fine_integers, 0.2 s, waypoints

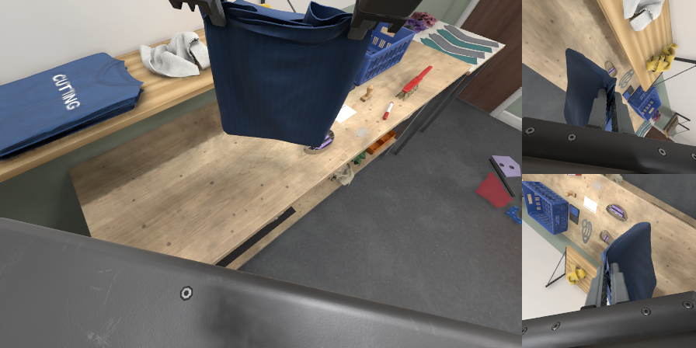R 463 -51 743, 57 1 -82, -82 4 -57, 7. L 468 148 742, 57 6 -82, 82 -5 57, 9. Base. Head 12 57. Camera 119 14 874, 53 11 -84, 20 -98 0
46293,-5136,74295,-18351,18969,-5699,738,46848,14772,74212,19330,18721,6679,915,0,0,0,2018,9996

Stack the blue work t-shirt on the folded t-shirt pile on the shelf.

46163,-5050,74307,-18357,18949,-5740,433,46790,14952,74290,19190,18766,6733,537,-111,-3,818,1997,9997
